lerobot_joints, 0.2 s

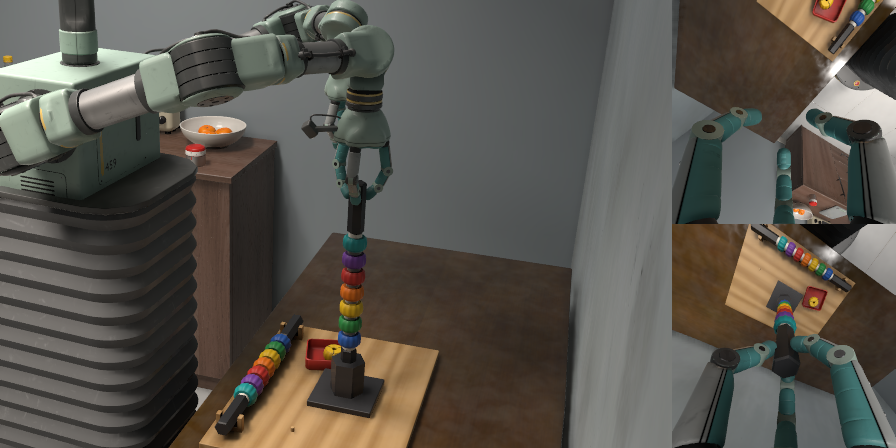R joints 115 2 -107 65 -95 106 113, 553 22 417, 0 0 -100, -3 100 0, 20, tips 0 -17 146, 20 5 146, -12 12 146. L joints 116 59 -97 114 -126 130 -107, 433 342 414, 6 14 -99, -40 -90 -15, 58, tips 0 37 147, 32 -19 147, -32 -19 147. Torso joints 431. Base. Camera 947 -1309 925, -29 88 -38, 94 33 5
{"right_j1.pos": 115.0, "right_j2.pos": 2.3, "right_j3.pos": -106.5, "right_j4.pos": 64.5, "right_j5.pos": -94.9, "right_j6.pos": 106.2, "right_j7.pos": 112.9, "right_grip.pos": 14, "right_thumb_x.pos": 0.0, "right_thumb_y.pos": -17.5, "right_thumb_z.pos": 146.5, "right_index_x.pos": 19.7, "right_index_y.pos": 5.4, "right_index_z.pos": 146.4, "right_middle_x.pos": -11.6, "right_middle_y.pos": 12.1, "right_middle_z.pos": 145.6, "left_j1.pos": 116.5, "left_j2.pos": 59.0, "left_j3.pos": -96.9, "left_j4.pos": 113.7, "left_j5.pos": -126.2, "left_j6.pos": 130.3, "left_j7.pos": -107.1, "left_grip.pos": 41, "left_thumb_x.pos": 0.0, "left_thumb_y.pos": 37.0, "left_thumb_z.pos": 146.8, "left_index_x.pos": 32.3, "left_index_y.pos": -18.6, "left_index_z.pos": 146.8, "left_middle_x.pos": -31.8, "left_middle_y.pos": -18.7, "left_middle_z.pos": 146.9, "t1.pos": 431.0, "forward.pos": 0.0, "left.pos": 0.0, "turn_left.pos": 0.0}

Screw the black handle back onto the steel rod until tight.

{"right_j1.pos": 115.1, "right_j2.pos": 2.4, "right_j3.pos": -106.6, "right_j4.pos": 64.7, "right_j5.pos": -94.7, "right_j6.pos": 106.0, "right_j7.pos": 109.9, "right_grip.pos": 4, "right_thumb_x.pos": 0.0, "right_thumb_y.pos": 0.4, "right_thumb_z.pos": 137.1, "right_index_x.pos": -8.3, "right_index_y.pos": 2.0, "right_index_z.pos": 132.3, "right_middle_x.pos": -1.7, "right_middle_y.pos": -8.5, "right_middle_z.pos": 135.1, "left_j1.pos": 116.5, "left_j2.pos": 59.0, "left_j3.pos": -96.9, "left_j4.pos": 113.7, "left_j5.pos": -126.2, "left_j6.pos": 130.3, "left_j7.pos": -107.1, "left_grip.pos": 41, "left_thumb_x.pos": 0.0, "left_thumb_y.pos": 37.4, "left_thumb_z.pos": 146.7, "left_index_x.pos": 32.2, "left_index_y.pos": -17.9, "left_index_z.pos": 146.7, "left_middle_x.pos": -31.8, "left_middle_y.pos": -19.1, "left_middle_z.pos": 146.8, "t1.pos": 431.1, "forward.pos": -0.1, "left.pos": 0.1, "turn_left.pos": 0.0}
